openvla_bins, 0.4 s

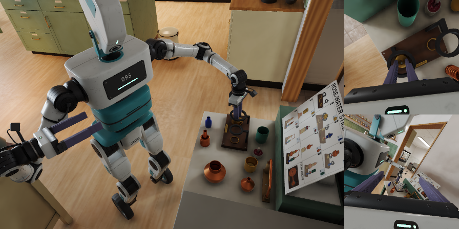R -272 21 821, 76 -45 47, 61 23 -76, 128. L 360 12 1359, 15 74 66, -58 60 -55, 25. Base. Camera 1050, -8 -71 -70

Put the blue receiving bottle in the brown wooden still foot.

128 128 128 128 128 128 255 123 103 106 128 128 128 50 128 128 128
